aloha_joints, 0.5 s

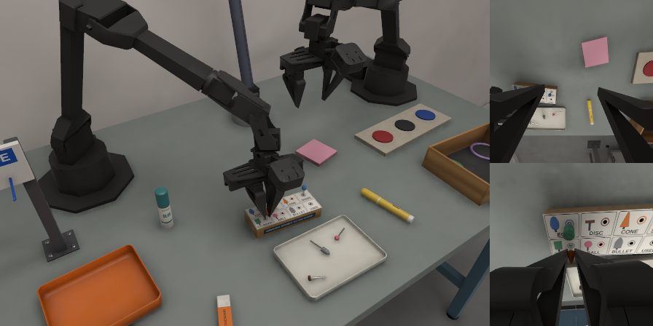R joints 47 19 100 -15 54 58, 397 -177 51, 25 -4 -97, 6 100 -3, 8. L joints 65 37 39 -1 103 64, 282 -3 200, 2 -1 -100, 1 100 -1, 66. Camera 842 -463 596, -69 37 -62, 48 88 -1
[1.137, 0.648, 0.678, -0.013, 1.800, 1.125, 1.00, 0.813, 0.325, 1.751, -0.268, 0.934, 1.019, 0.12]

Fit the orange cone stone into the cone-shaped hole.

[1.137, 0.648, 0.678, -0.013, 1.800, 1.125, 1.00, 0.830, 0.311, 1.701, -0.289, 1.020, 1.023, 0.00]
